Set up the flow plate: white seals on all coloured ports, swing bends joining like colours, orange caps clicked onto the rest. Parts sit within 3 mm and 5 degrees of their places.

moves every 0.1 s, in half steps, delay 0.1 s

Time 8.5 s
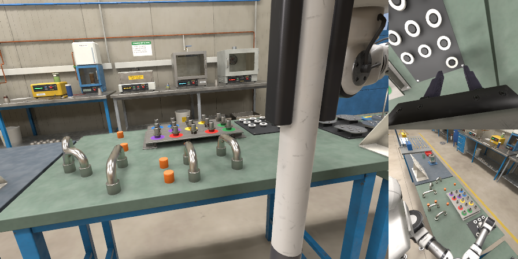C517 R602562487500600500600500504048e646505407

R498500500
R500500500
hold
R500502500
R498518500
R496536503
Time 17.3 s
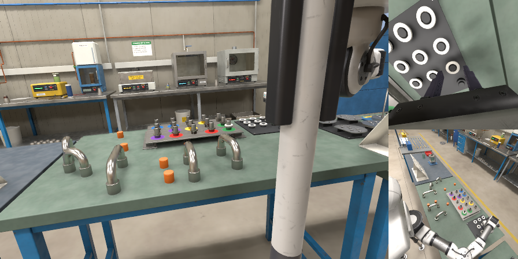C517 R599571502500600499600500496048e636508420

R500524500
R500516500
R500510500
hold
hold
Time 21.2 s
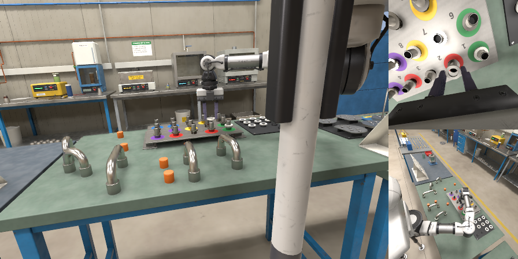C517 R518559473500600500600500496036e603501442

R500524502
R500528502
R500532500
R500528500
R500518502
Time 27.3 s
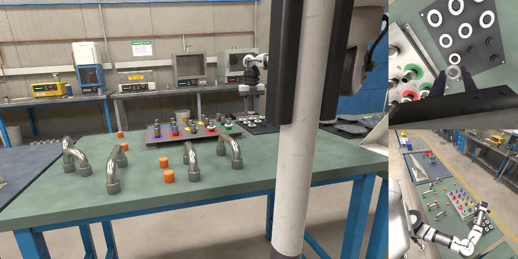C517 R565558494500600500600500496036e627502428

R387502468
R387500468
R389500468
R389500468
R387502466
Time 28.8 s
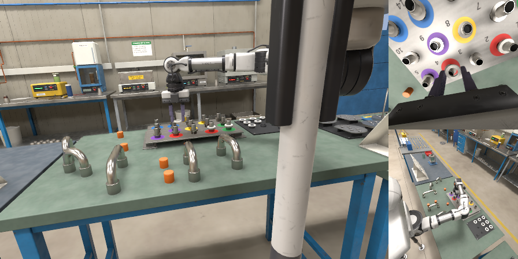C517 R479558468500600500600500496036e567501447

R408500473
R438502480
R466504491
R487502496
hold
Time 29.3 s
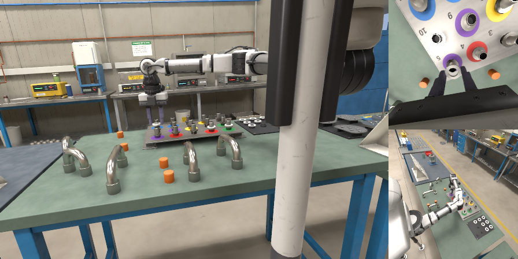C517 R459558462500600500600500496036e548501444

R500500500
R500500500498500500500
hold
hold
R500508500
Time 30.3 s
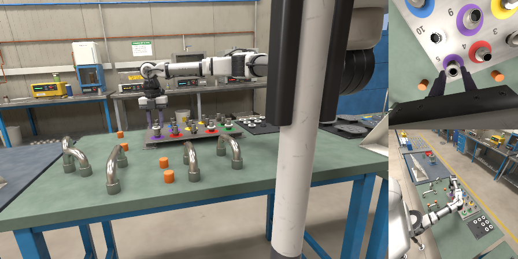C517 R459563462500600499600500496036e548503445

R500528500
R500518500
R500508500
hold
hold
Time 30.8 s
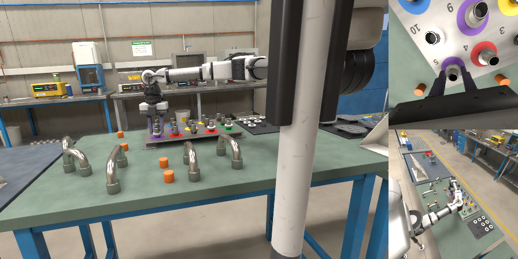C517 R459568462500600500600500496036e548506445

R500502500500500500512
hold
hold
hold
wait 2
R500490500
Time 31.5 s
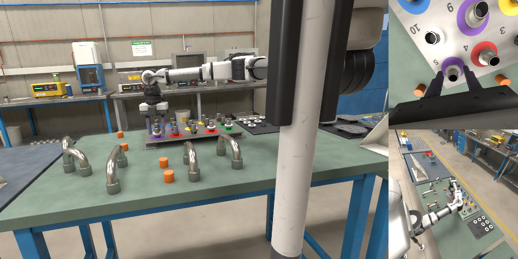C517 R459568462500600500600500496048e548506445

R500472500
R502456502
R507448503
R526458510
R557478523500502500500
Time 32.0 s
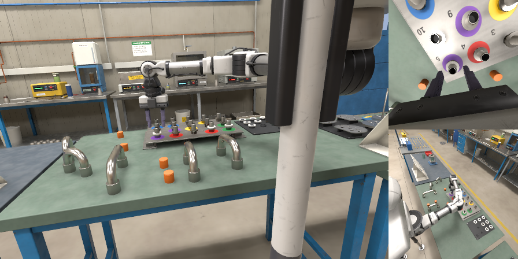C517 R460559463500600500600500496048e549502445

R585496535
R600500540500502500500
R608500543500502498500
R611500544500504498500e598506502
R611500544
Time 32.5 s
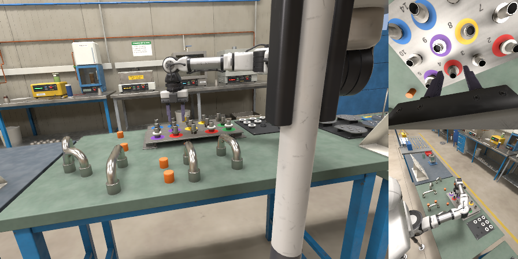C517 R483558472500600500600500494048e568500447

R610502543500502500500
R610502543500502500500
R610500543500504500500
R610500543
R611500544500502498500
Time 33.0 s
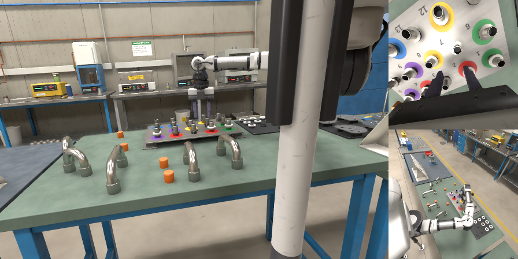C517 R511558483499600500600501491048e592501445

R611500544500502498500
R610500543500504498500
R610500543
R610500543500504500500
R611500544
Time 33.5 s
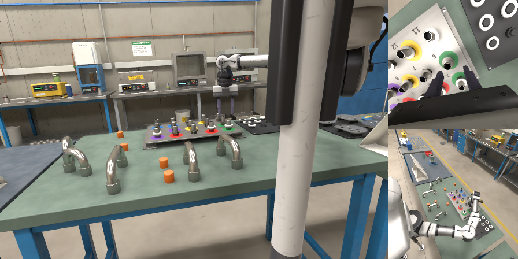C517 R540558494500600500599500489048e610501439

R608500543500502500500
R608500543500502498500
R610500543500504498500
R610500543
R610502543500502500500
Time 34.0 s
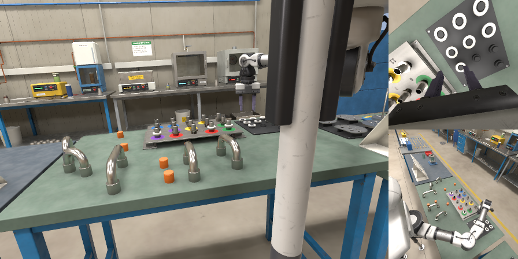C517 R568558506500600499599500486048e620501433

R606516541500502500500
R602538540500504500500
R584552533
R563552526
R537538516
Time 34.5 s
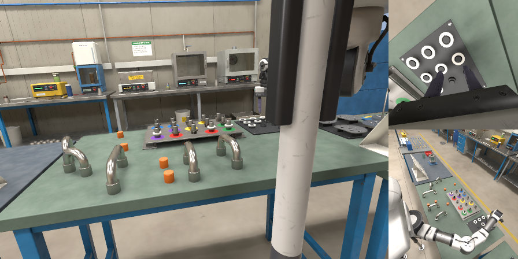C517 R593566515500600499599500484048e624505430

R515518508
hold
R500500500
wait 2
R500514502502500500500
R500528502
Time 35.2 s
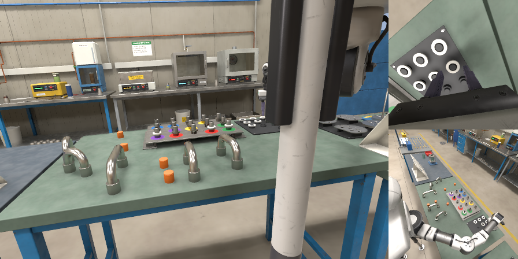C517 R596569517500600500599500484048e624507431

R500532502
R498524502
R498516500
R500510500
hold
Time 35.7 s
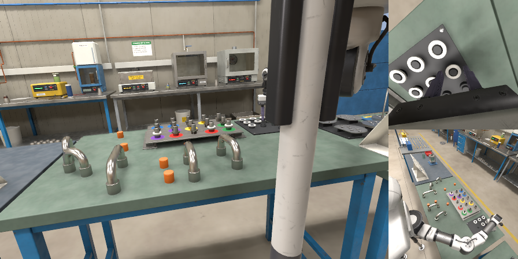C517 R596576517500600500599500484048e623510431

hold
R500500500500500500478
hold
hold
hold
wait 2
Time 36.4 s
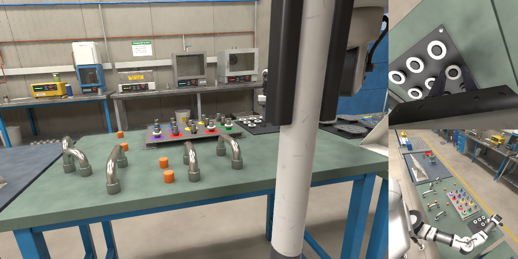C517 R596576517500600500599500484036e623510431

R498498498
R496482499
R489462496
R467440487e508476497
R443428477e502472500
R423432466
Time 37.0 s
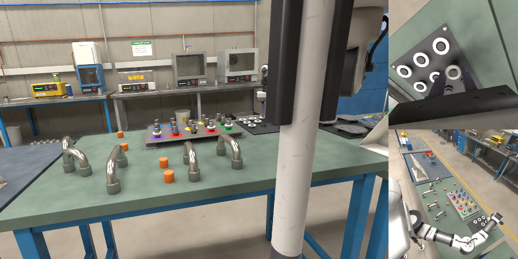C517 R593569516500600501599500484036e624507430

R413448462
R404472457
R397488456
R395498455
R395500456
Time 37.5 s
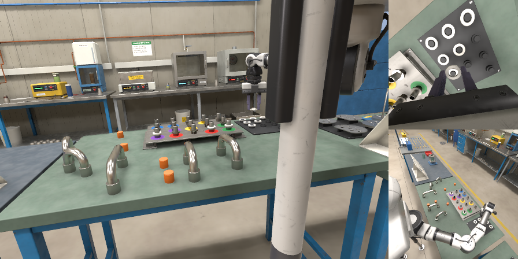C517 R571558506500600501599500484036e623502431

R395502456
R395500456
R395500455
R395500455
R395500456
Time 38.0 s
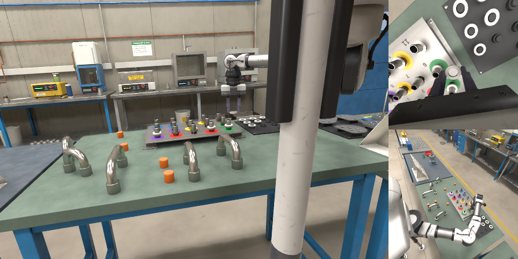C517 R544558494500600500599500484036e614501437

R395500456
R395500456
R395500455
R395500455
R395500455
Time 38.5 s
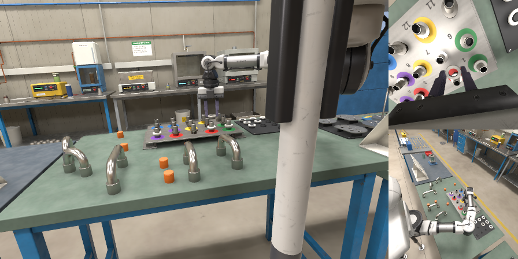C517 R517558483500600500599500484036e599500443

R395500455e418506518
R395500455
R397500456
R404500459
R423502466
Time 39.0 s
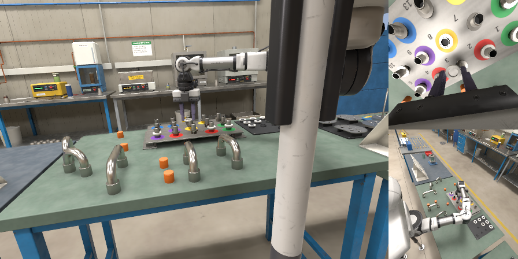C517 R490558471500600500599500484036e578501447

R447504476
R474504490
R491502497
hold
hold
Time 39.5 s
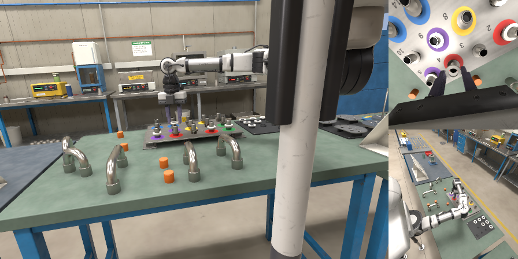C517 R478559466500600500599500484036e567501447

R502508500
R502516498
R502522498
R502522500
R502528502
R500532502
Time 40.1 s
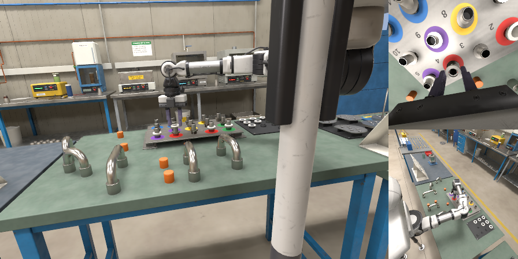C517 R479563466500600500599500484036e568503447

R500528500
R500518500
R500508500
hold
hold
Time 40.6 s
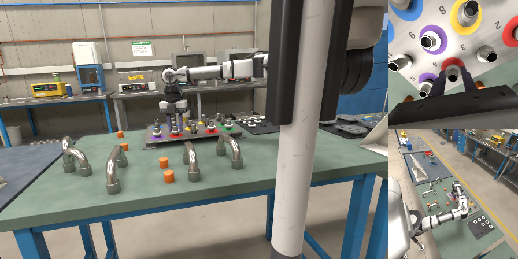C517 R479568466500600500599500484036e568505448

R500502500500500500512
hold
hold
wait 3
R500490500
R500474500
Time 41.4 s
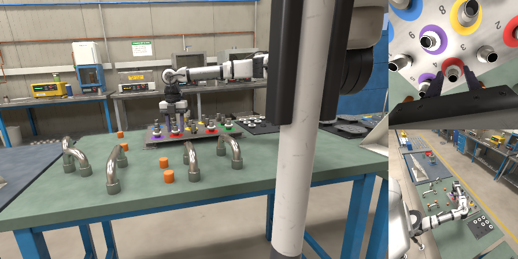C517 R479568466500600500599500484048e568506448

R500458500
R502450500
R513456506
R535476518
R560494531
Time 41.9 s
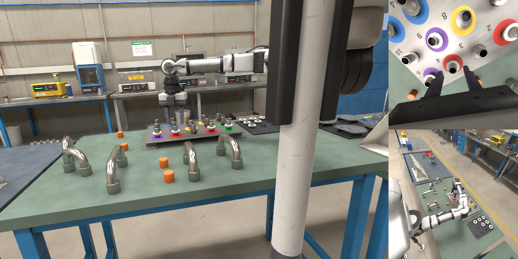C517 R480559466500600500599500484048e569501447

R582500543
R593500549
R598500551
R597500549e575510488
R597500549e567508487
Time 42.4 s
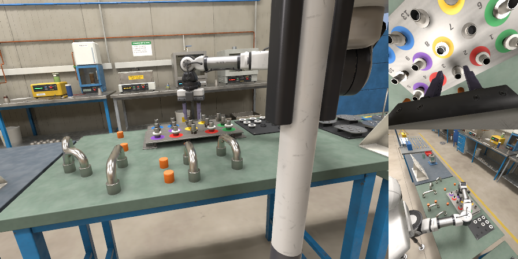C517 R500558477500600500599500484048e586500446

R598500551
R600500550
R600500550
R598502551
R598502551
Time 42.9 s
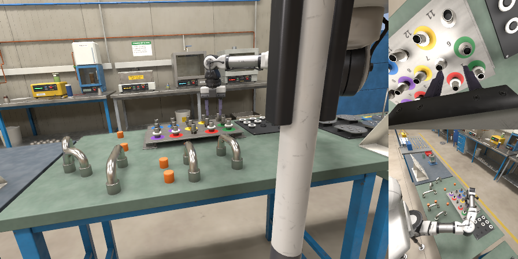C517 R525558490500600500599500484048e602501442

R597500549
R597500549
R598504551
R593520549
R586540544
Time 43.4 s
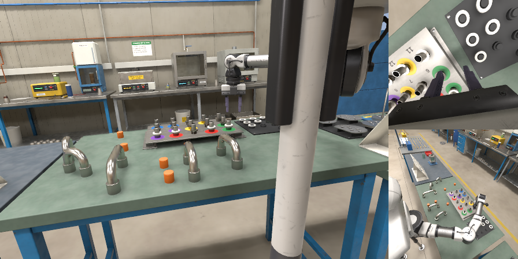C517 R550558503500600500599500484048e613502437

R573550537
R555548527
R533536517
R513516508
hold
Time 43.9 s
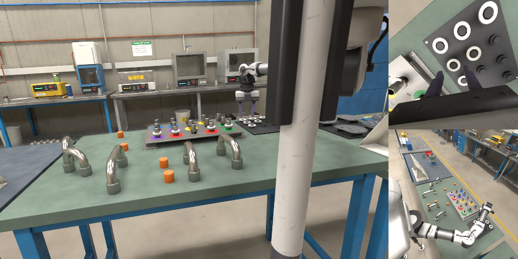C517 R566569511500600500599500484048e616507435

hold
hold
hold
R498516502
R498530502
R498534502
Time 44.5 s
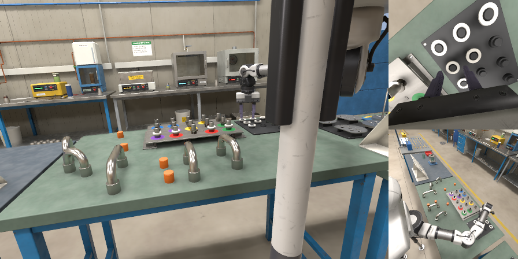C517 R567571512500600500599500484048e616507435

R498524502
R500516500
R500510500
hold
hold
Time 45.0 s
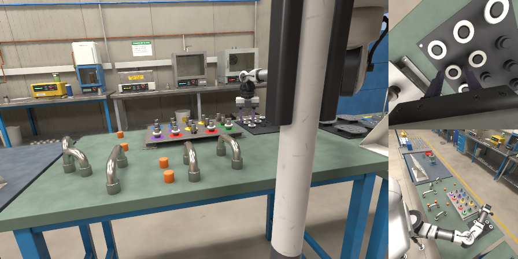C517 R566576512500600500599500484048e616510436

R500500500500500500477
hold
hold
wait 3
R500498500
R498484498
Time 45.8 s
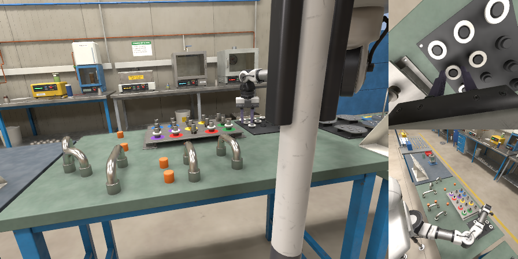C517 R566576512500600500599500484036e616510436

R493466497
R474444492
R453428485
R429430477
R417444473
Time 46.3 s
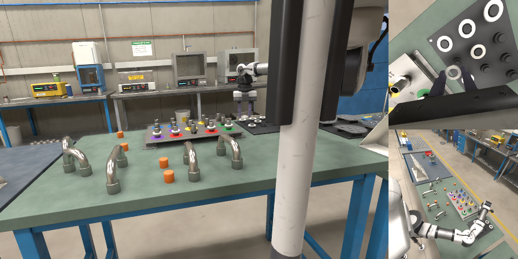C517 R562566510500600500599500484036e615505436

R404470469e461490519
R400488470e453498522
R395498469e447502523
R397498468e447502521
R397500466e444504519
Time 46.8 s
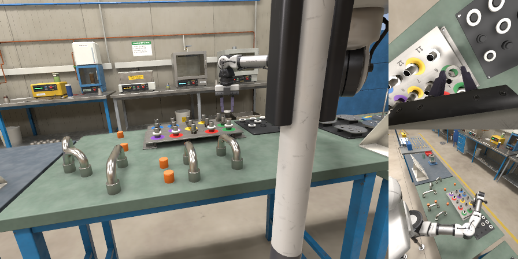C517 R538558503500600500599500484036e604502441

R397502468e440502518
R397502468e430498520
R397500468
R399500468
R404500471
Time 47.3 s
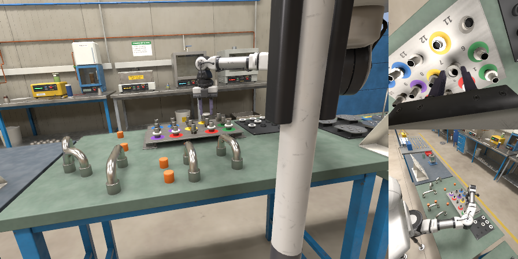C517 R511558494500600500599500484036e588502446

R425500478
R451502484
R476502492
R491502497
hold
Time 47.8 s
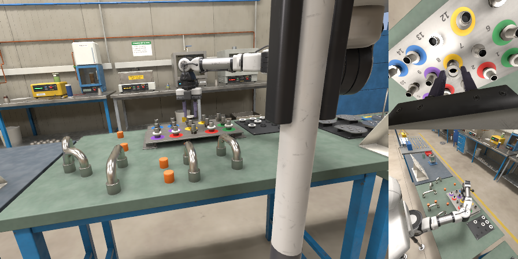C517 R495559489500600500599500484036e575502447

hold
R502508500
R502516500
R502522500
R500524500
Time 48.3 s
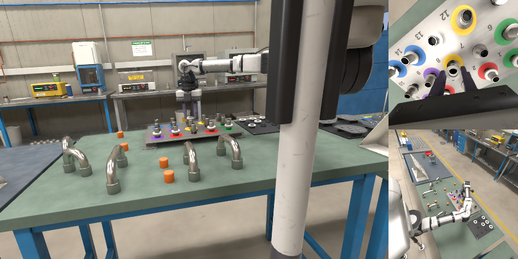C517 R495561489500600500599500484036e576502447

R500528500
R500532500
R500528500
R500518500
R500508500
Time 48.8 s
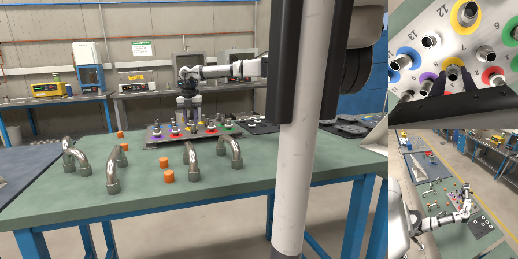C517 R495568489500600500599500484036e576506448

hold
hold
R500502500498500500512
hold
hold
hold
